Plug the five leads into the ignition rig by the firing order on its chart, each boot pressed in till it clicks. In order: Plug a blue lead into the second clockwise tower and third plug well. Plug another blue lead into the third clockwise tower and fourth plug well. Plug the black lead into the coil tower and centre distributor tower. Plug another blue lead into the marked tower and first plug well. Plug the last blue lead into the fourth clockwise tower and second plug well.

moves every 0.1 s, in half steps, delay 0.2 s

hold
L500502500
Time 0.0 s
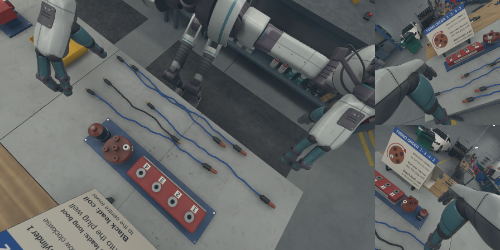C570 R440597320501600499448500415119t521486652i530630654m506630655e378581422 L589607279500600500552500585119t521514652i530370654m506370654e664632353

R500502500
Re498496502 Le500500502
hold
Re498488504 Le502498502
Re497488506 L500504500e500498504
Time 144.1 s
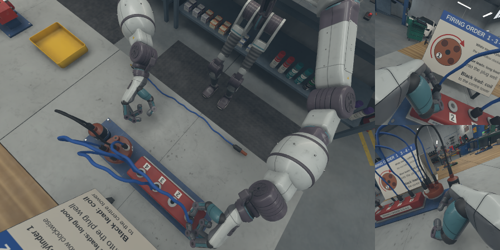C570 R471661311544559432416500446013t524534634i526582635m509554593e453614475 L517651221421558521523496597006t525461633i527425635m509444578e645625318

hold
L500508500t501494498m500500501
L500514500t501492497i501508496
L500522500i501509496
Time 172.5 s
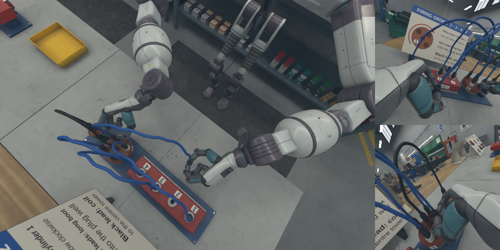C570 R448649287480557420403502525003t526541633i529572635m509556578e474628436 L516649266428561534542499591006t525461633i527425635m509444578e671618318

hold
hold
hold
hold
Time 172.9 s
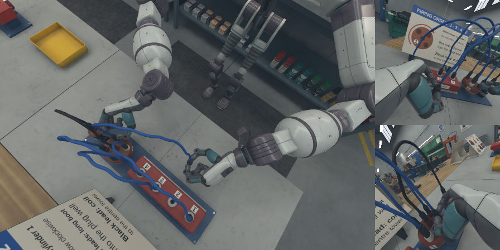C570 R448650287480557420403502525003t526541633i529572635m509556578e474628436 L517649266428561534542499591006t525461633i527425635m509444578e671618318

R498516496
R498512496t501516493i501486492
R499506494t500505498i500495498
R498502496t500499500i501500500
R498500496i500501500 L498500496500496500500
Rt500499500 L499500494500490500500
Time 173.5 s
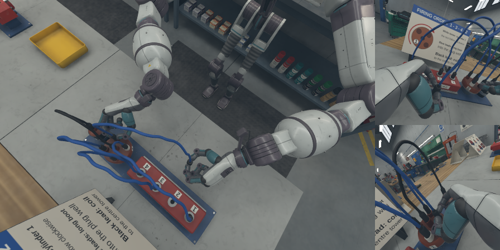C570 R447650287480557420403502525003t526541633i529572635m509556578e474628436 L516649266428561534542499591006t525461633i527425635m509444578e671618318

Rt501499500i500502500 L499500492500482500500
R500500500t501497500i500503500 L497498488500472500500
R503492510t500494501i499508500m500499504e491492509 L494496483500466500500e491522505
R506484525t499498500i498504500m500499506e482492520 L494496481500464500500t501494498i501507497
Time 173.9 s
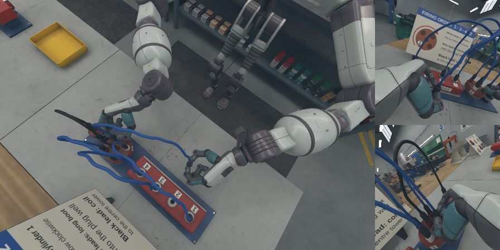C570 R447650287480557420403502525006t526539633i529574635m509556578e474628436 L516649264425561527533499594006t525461633i527425635m509444578e671619319

R510478539500498500500t499497500i498504500m500498508e476496536 L494494483500464500500t501492497i501508496
R517476550500492500500i498503500m500499508e471500549 L494494483500462500500t501491497i501509496
R527482551500484500500t499499500m500500507e467500563 L492494483500462500500t501490496i502510495
R535496550502474500500m500501505e465502571 L492496481500462500500t501489495i502511494
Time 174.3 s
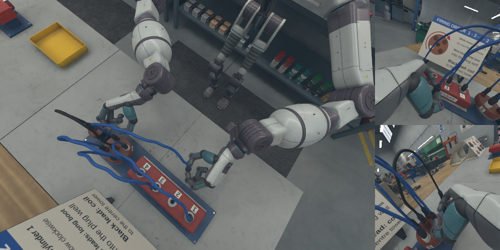C570 R450645294482557420403502523012t525535633i527580635m509554587e469627443 L515648258421561504504498600006t525461633i527425635m509444578e667626320

R540506546502468500500m500500503e466502577 L492496481498460500500
R542512544500464500500m500500502e468502579 L492498481498460500500t501488495i502512494
R542512542500462500500e470498577 L490494481498462500500
R540516540500462498500e474494574 L492496481500462500500
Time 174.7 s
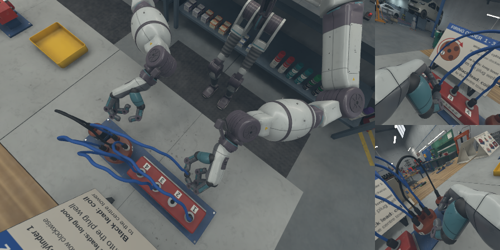C570 R459645304498558418400501503013t524534633i526582635m509554592e462627458 L514646253422560483477498597005t525461633i527425635m509444578e658632322

R531522527500462498500e480492562 L490494481500462500500
R522530516500462500500e483490551 L490494479498462500500
R517542508502462500500 L490498479500460498500
R510542503500462500500 L490496479500460498500
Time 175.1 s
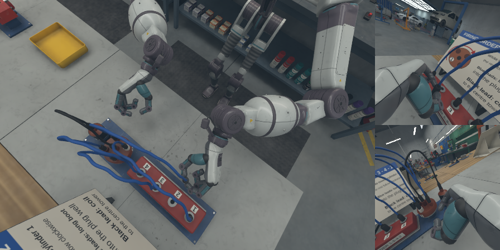C570 R466649310517558420402500480014t524534633i526582635m509554593e459626469 L513645249428560465455498589005t524460633i527425635m509444578e649635323

R508540501500462500500 L488494481500462500500
R508540503500466500500 L490496483498466500500e427494507
R506526501500474500500 L493496487498474498500
R504518502500484498500 L497498492500482498500
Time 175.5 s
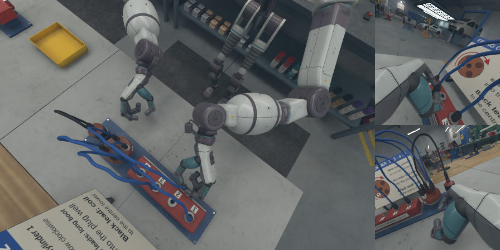C570 R470658310536559428411500455014t524534633i526582635m509554593e456625475 L511644244440560448433497574005t524460633i527425635m509444578e634637324

R502508500500492498500 L498498496500490500500t501490496i502511495
R500502500 Lt501491497i502510496
Lt501495499i501506498
Li501506497
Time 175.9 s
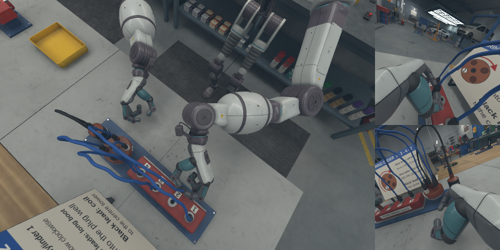C570 R470661311544559432416500446014t524534633i526582635m509554593e455622476 L511644242446560441425498566005t524460633i527425635m509444578e625635325

hold
L494502495
L491504489502500500500
L482506478
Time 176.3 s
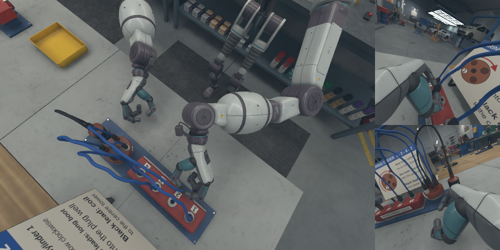C570 R471661311544559432416500446014t524534633i526582635m509554593e455621476 L511644242446560441425498566006t524461634i527425635m509444578e625635325

L475508469504500500500
L471508465i501507497
L475508465502500500500t501493497i502508496e466480499
L482510476502500500500t501491497i502509496
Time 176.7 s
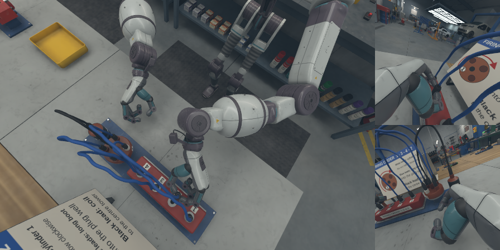C570 R471661311544559432416500446014t524534633i526582635m509554593e455621476 L507646237446561442425496566006t524461634i527425635m509444578e620634326

L491510485t501490496i502510495
L495514493t501489495i501511494
L498516498t501493497i501508496
L500516500t501495498i501506497
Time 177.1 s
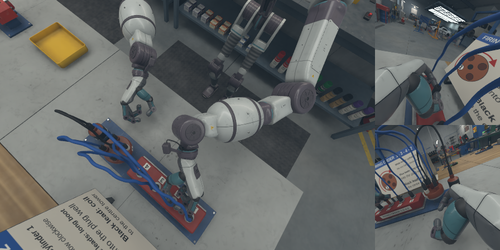C570 R471661311544559432416500446014t524534633i526582635m509554593e455621476 L503648232446562443425496566005t524461633i527425635m509444578e615631326

L500514500
L500514500
L500514500t500493498i501508497
Lt500492497i502509496
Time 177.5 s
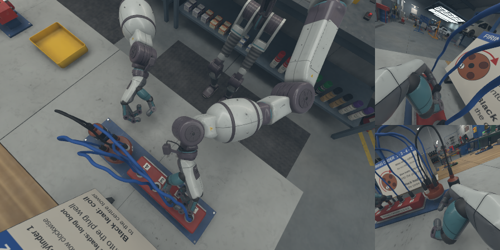C570 R471661311544559432416500446014t524534633i526582635m509554593e455621476 L503650232446562443425496566006t525461633i527425635m509444578e615632327

L498508498t500490496i502510495
Lt500489496i502511495
Lt500488496i502512494
hold
